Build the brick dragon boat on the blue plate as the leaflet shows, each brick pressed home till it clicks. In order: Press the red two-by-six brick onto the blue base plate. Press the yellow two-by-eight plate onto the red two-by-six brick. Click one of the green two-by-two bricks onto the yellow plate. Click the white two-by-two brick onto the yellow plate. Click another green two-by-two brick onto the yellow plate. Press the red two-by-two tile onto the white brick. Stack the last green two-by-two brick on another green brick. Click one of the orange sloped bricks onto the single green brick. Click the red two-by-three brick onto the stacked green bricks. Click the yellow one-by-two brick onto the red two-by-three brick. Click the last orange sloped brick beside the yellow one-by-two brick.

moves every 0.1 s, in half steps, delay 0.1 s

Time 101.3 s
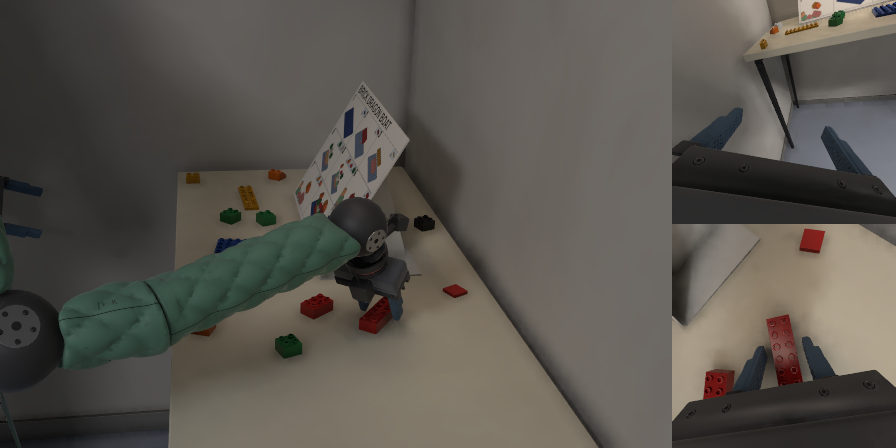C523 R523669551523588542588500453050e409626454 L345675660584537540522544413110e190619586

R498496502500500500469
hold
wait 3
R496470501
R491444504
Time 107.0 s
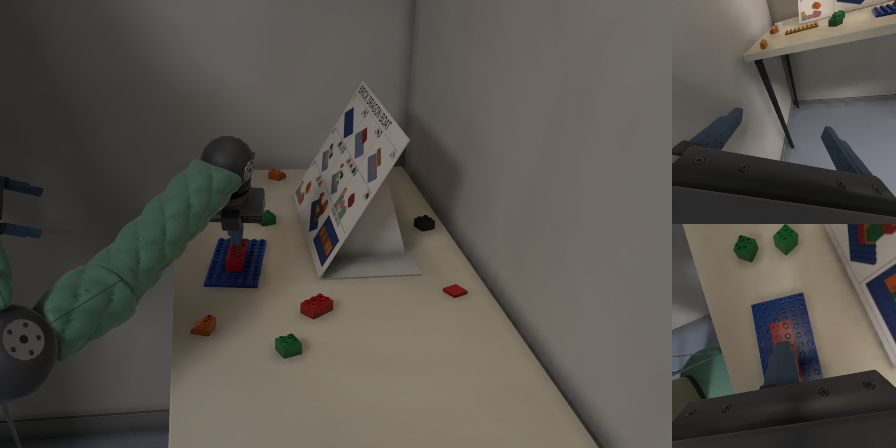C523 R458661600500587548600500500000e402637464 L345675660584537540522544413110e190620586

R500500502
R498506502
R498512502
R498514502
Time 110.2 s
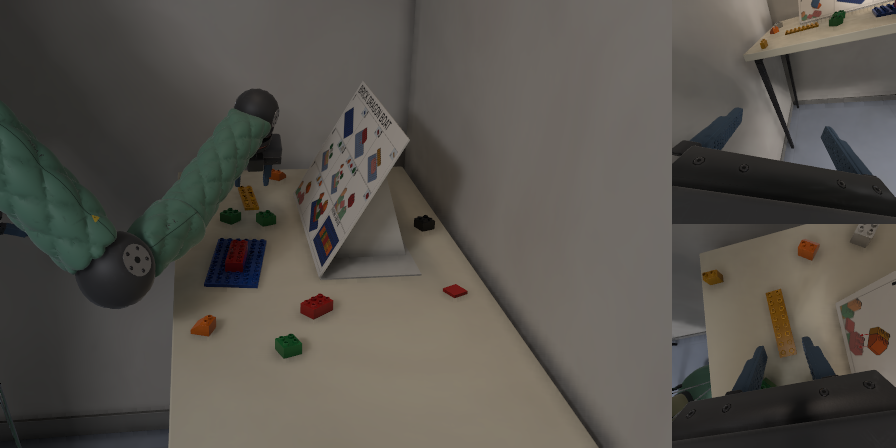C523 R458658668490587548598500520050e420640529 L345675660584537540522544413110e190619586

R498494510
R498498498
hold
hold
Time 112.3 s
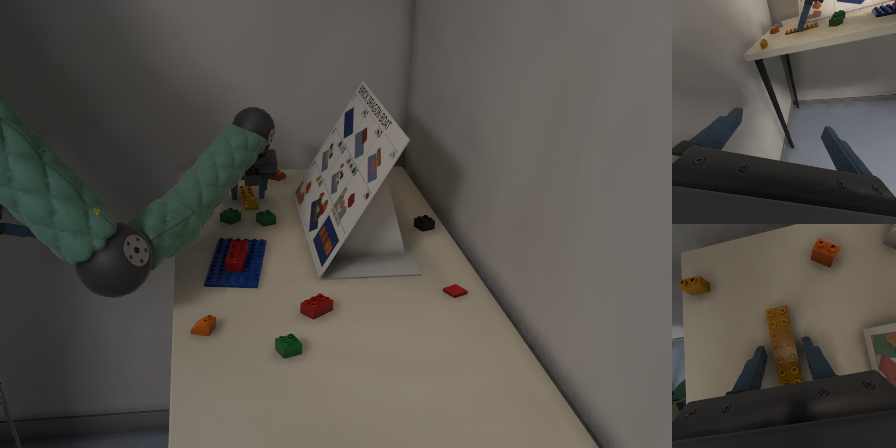C523 R454671681489587548597500522050e416642539 L345675660584537540522544413110e190619586

R498498500500500500464
R500498500
hold
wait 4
R498472498
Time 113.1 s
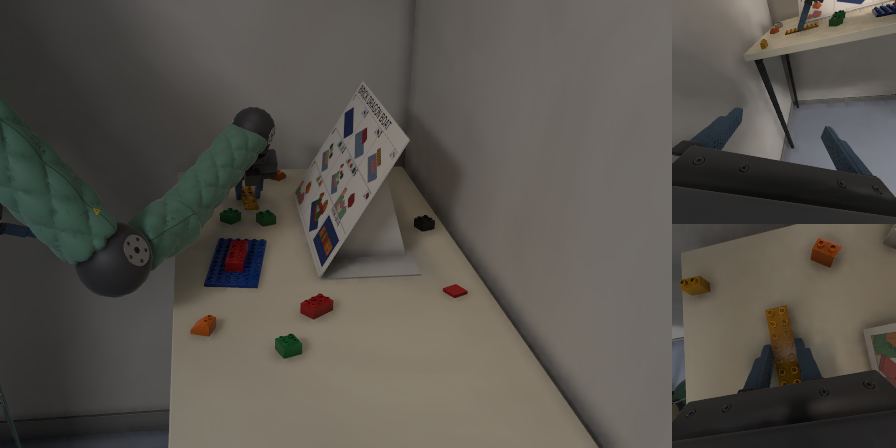C523 R454671681489587548597500522031e416642539 L345675660584537540522544413110e190619586

R498446491
R501432469500502500500
R502434445500506500500e509500459
R502450420500508500500e500506436
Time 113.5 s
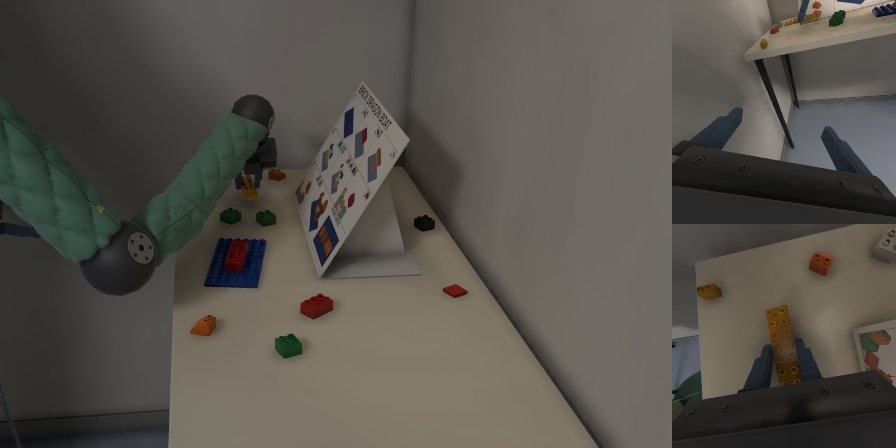C523 R455662679490587548598500522031e419640536 L345675660584537540522543413110e190619586

R501468406500508500500e495508421
R503480396500508500500e492508408
R501492396500508502500e488508407
R503496398500506500500e485504406
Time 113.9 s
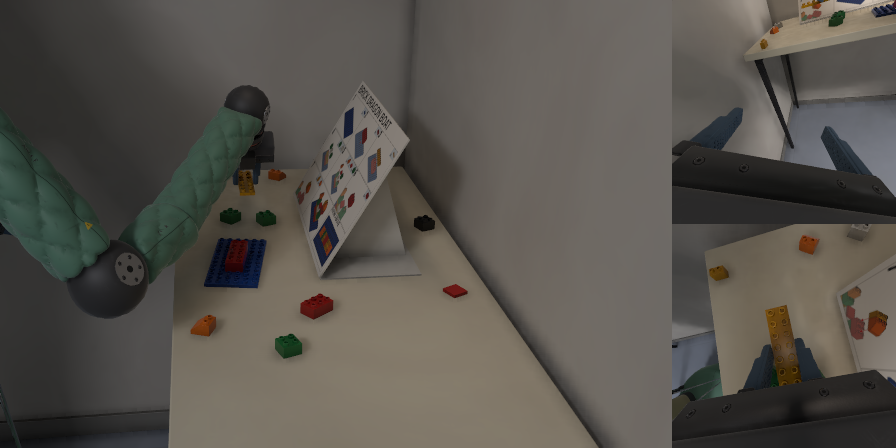C523 R455654660493587549599499515031e418642520 L345675660584537540522544413110e190619586

R503498396500506500500e483502406
R503498398500508500500
R503500398500508500500
R503498398500508500500
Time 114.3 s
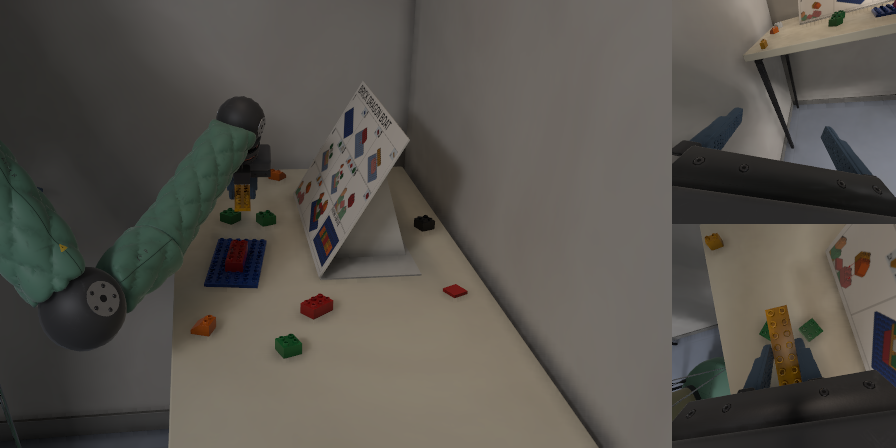C523 R456654638495587550600500510031e414642499 L345675660584537540522544413110e190619586

R503498398500508502500e474488408
R501500398500508502500e470488409
R502504402500508500500e470484409
R502510412500506500500e470482417
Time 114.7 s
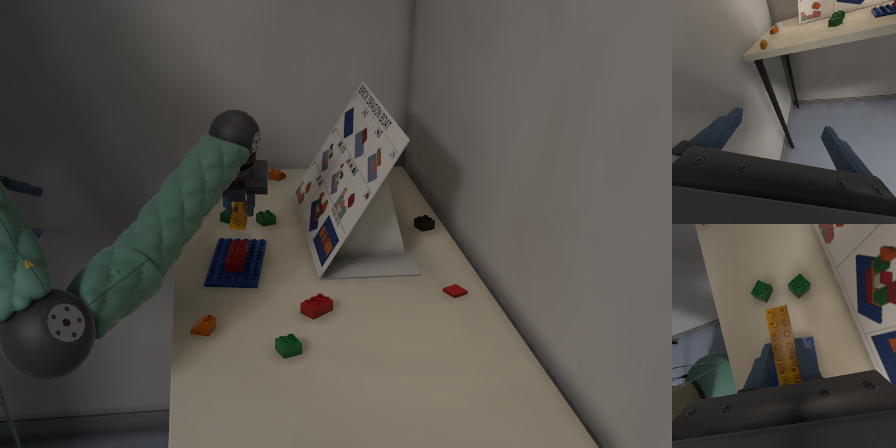C523 R457654619497587550600500505031e408640479 L345675660584537540522544413110e190619586

R500514428498506500500
R500524455
R499528479
R499520494500500500500
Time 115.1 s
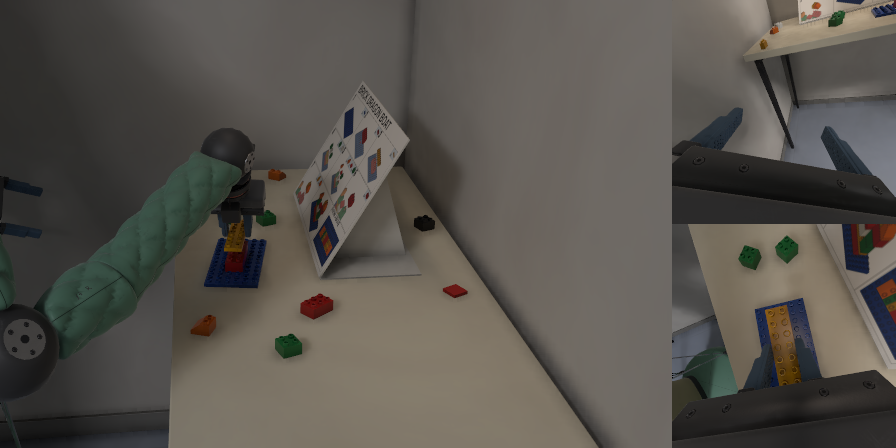C523 R458657601500587550600500500031e403637464 L345675660584537540522544413110e190619586

hold
R498498500
hold
hold
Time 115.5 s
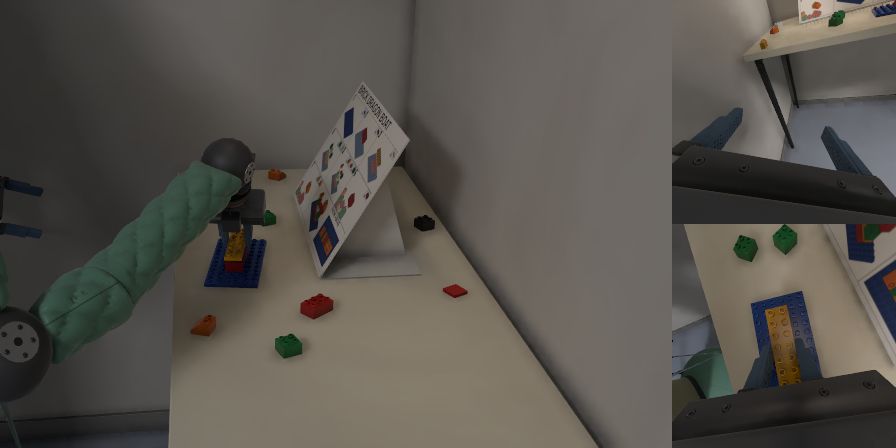C523 R458661599500587550600500500031e401637463 L345675660584537540522544413110e190619586

R498498502
hold
hold
R497496503
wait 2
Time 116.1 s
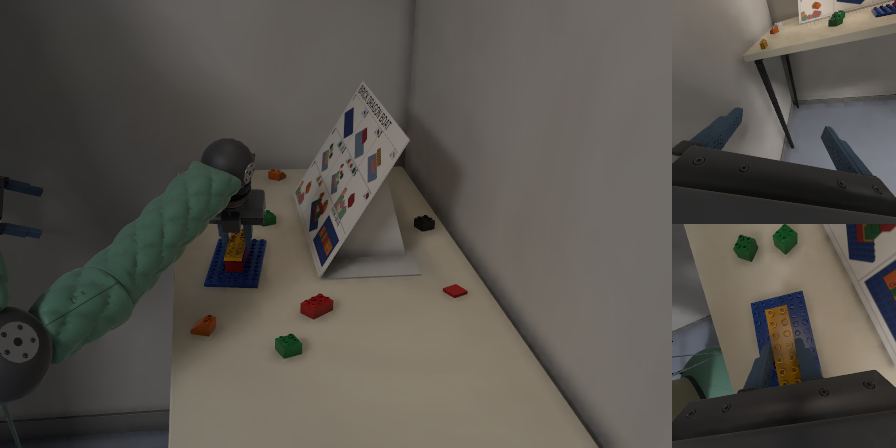C523 R458661600500587550600500500031e401637463 L345675660584537540522544413110e190619586

hold
R498502502
R497506503
R497508503
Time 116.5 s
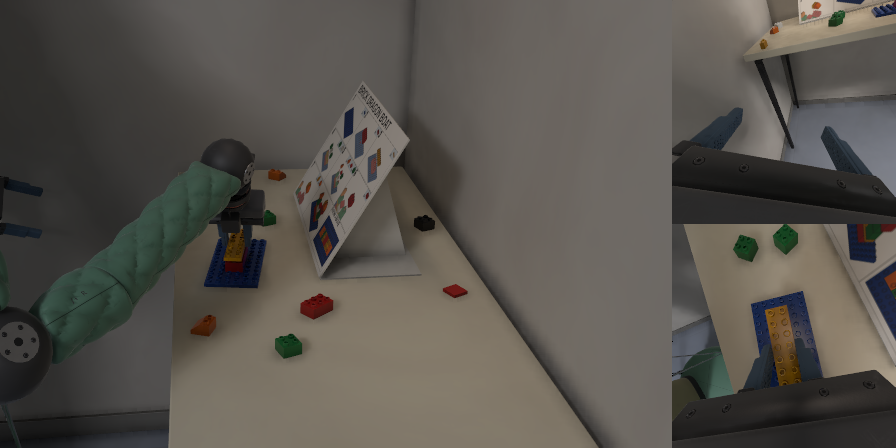C523 R458662600500587550600500500031e401637463 L345675660584537540522544413110e190619586

R498508502
R498510500
R498510500
R496510499
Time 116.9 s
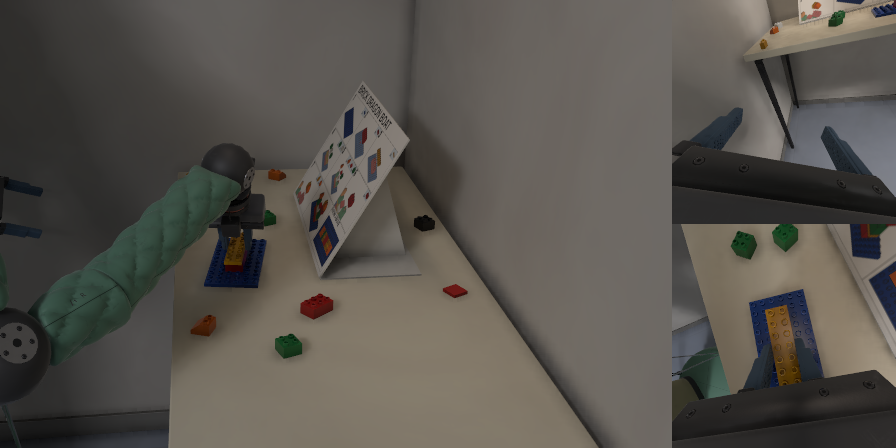C523 R458663600500587550600500500031e401637463 L345675660584537540522544413110e190619586

hold
hold
R498504500498500500512
R498498500
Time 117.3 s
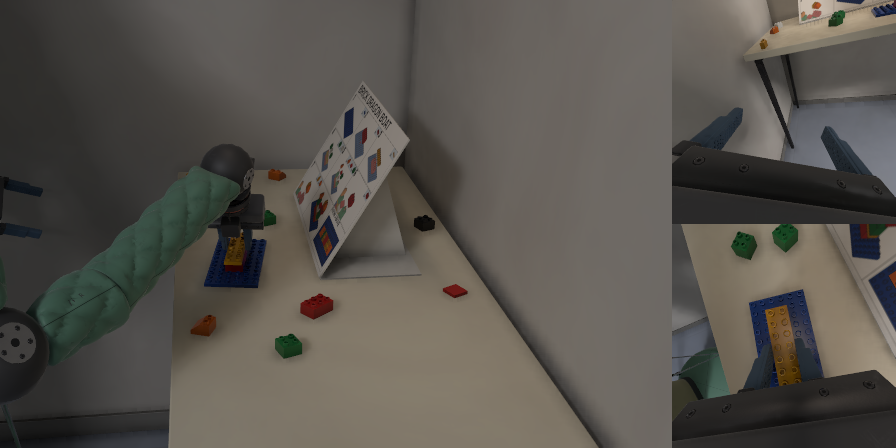C523 R458663600500586550600500500031e401637463 L345675660584537540522544413110e191620586

R498494502
R495488503500500500500
R495480503
R497470505
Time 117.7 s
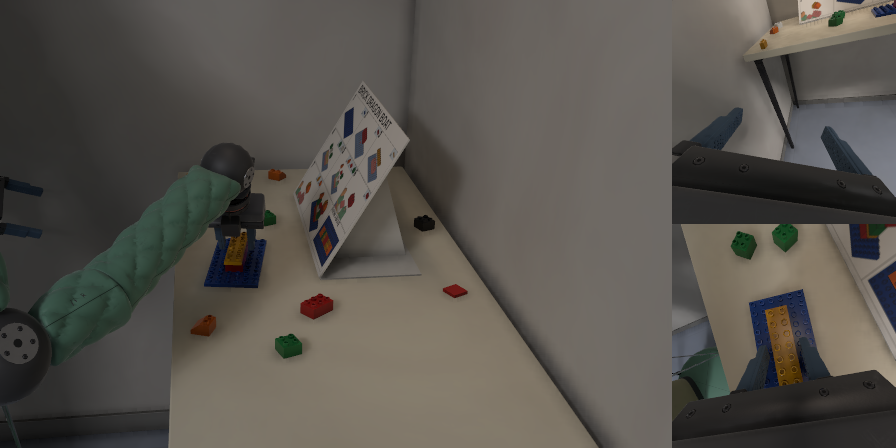C523 R458663600500587550600500500043e401637463 L345675660584537540522544413110e190619586

R499476504
hold
hold
R498496502500500500460
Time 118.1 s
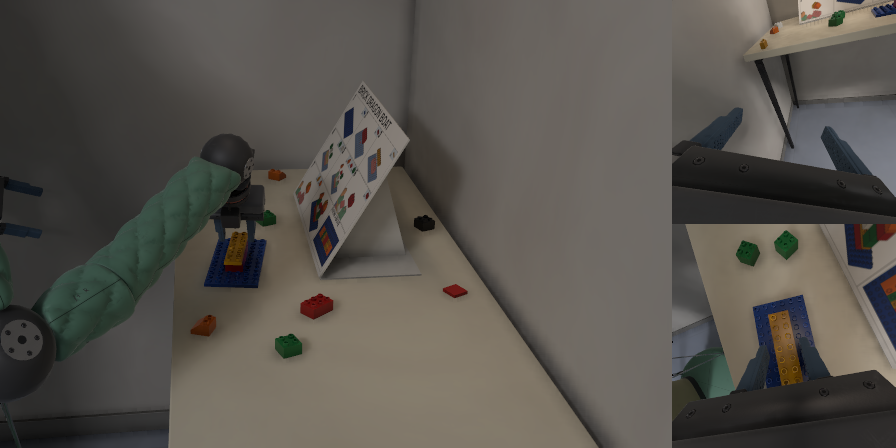C523 R458659601501587550600500500043e402637464 L345675660584537540522544413110e190619586

R498496502500500500460
R498496502500500500460
R498498500500500500480
hold
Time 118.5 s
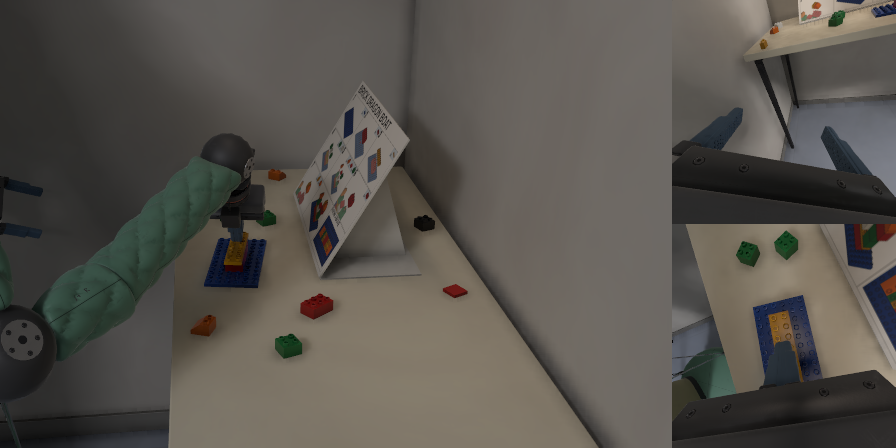C523 R458659601500587550600500500000e402637464 L345675660584537540522544413110e190619586

hold
R498498502
R498504502
R498510502
R498514502
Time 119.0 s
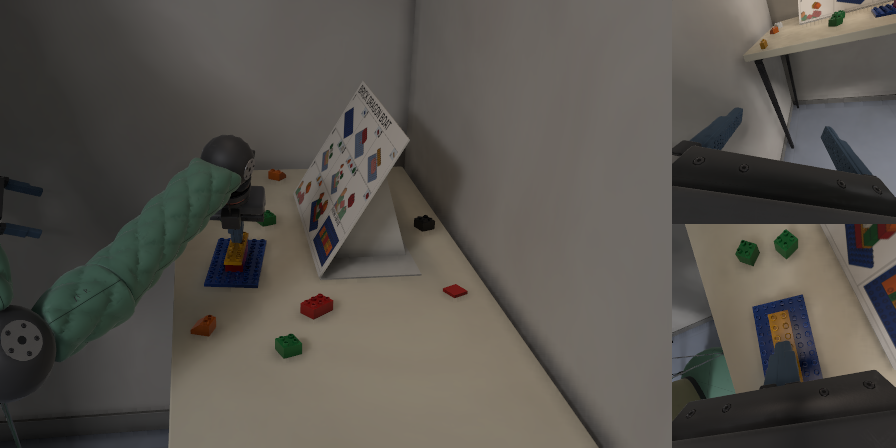C523 R458660601500587550600500500000e402637464 L345675660584537540522544413110e190619586

R498514502
R498516500e491508504
R498522500
R498526500
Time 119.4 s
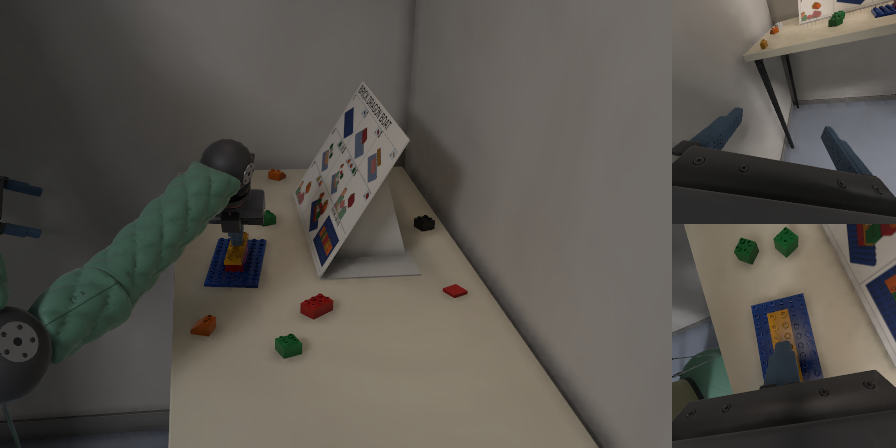C523 R458661601501586551600499500000e401637464 L345675660584537540522544413110e190619586

R498528500
R498526502
hold
hold
R498516500
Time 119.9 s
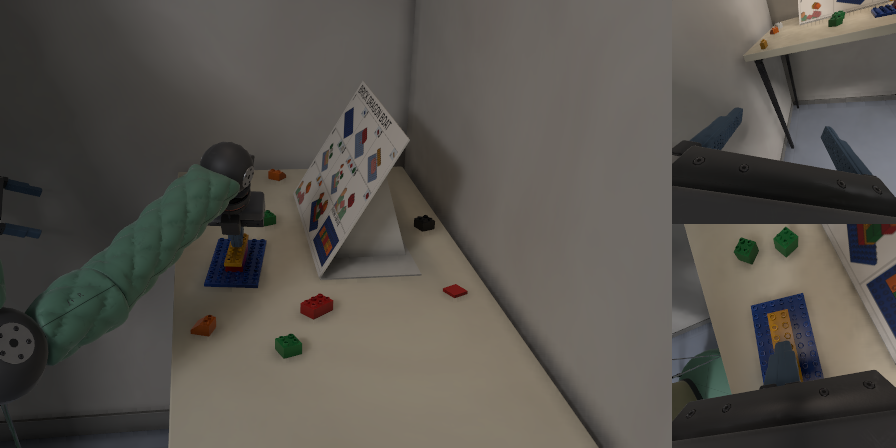C523 R458662601501586552600499500000e400638464 L345675659584537540522544413110e191620586

R498506500
R498494500
R497482503496498499540
R501466521498490500540
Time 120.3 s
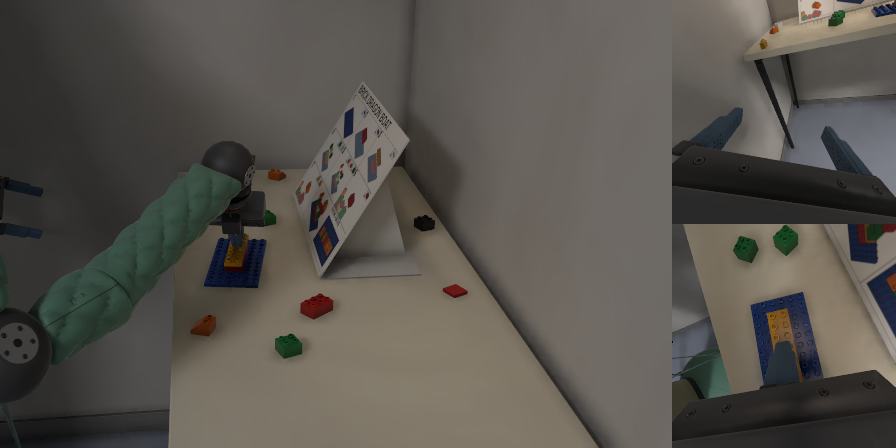C523 R458662601500586550600500500000e401638463 L346675660584537540522544413110e191620586

R508460539498482500540
R516470565498472500540
R525484590498466500525e563500594
R530494601498464500500e563498611
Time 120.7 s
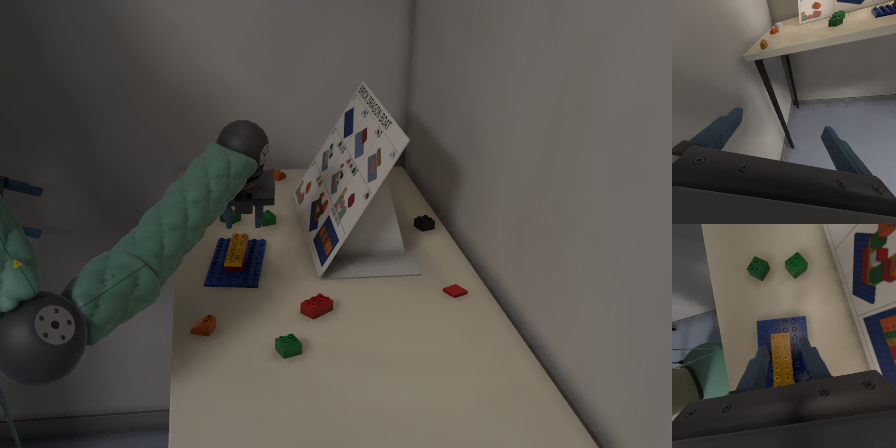C523 R461656611493587549599500516050e410636472 L345675660584537540522544413110e190619586

R530500601498464500500e560492612
R531500599500464500500e559486610
R527502590500466498500e550484604
R521500577500470498500
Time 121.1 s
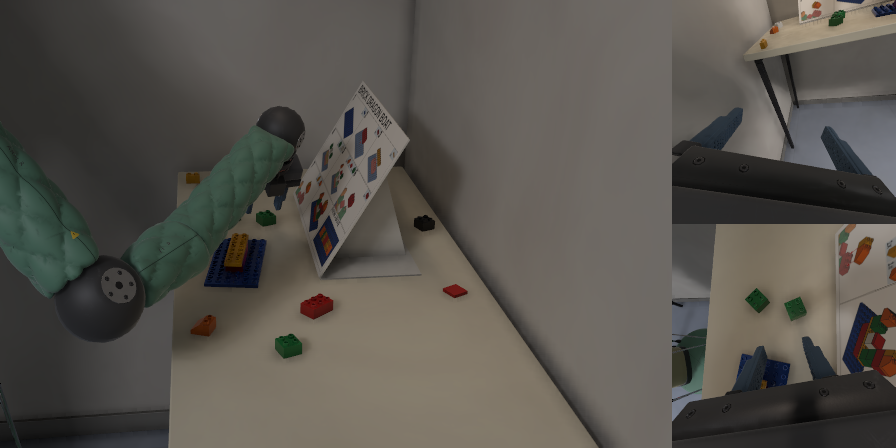C523 R468656632480587544591500541050e423635495 L345675660584537540522544413110e190619586

R517500561498478498500
R510498535498488500500
R501498513500496500500
hold
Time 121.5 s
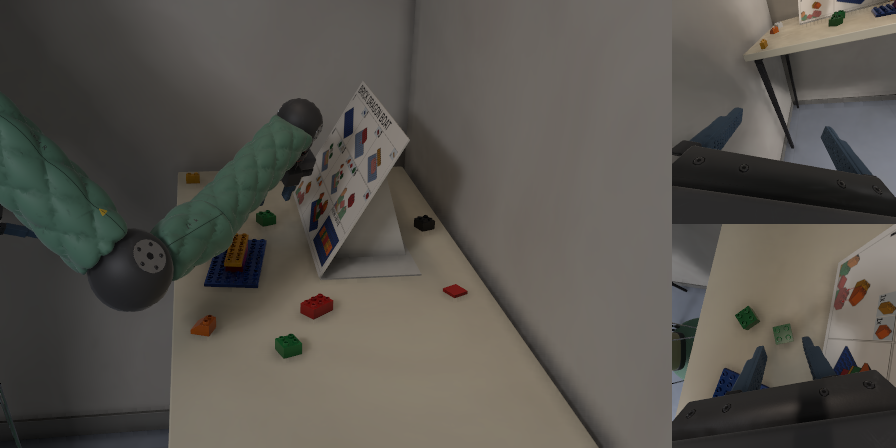C523 R471657643474588540585500553050e430631510 L345675660584537540522544413110e190619586

hold
hold
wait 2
R498498498
hold
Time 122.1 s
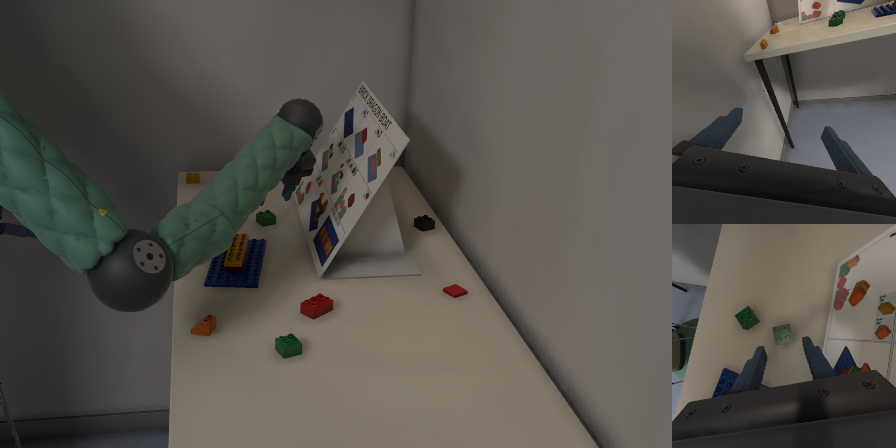C523 R471657643474588541585500553050e430631510 L345675660584537540522544413110e190619586

hold
hold
R492514508
R486532517
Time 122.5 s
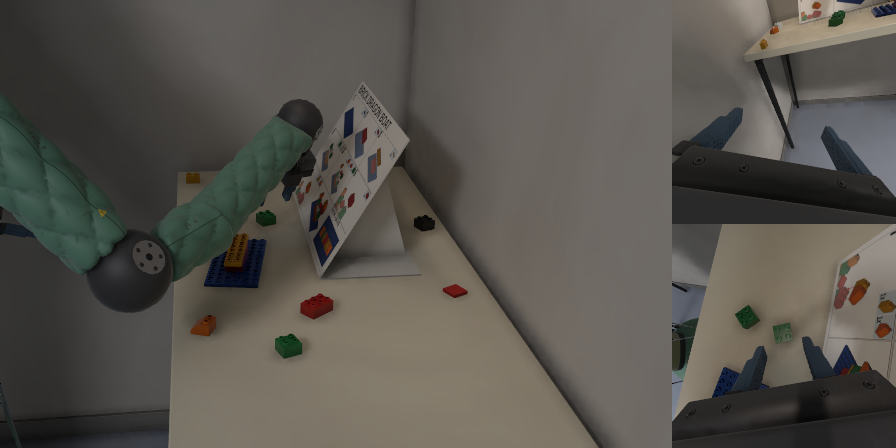C523 R471657643474588541585500553050e430631510 L345675660584537540522544413110e190619586

R481542522500502500500
R482542523
R483540521e483516521
R488530516e486514517
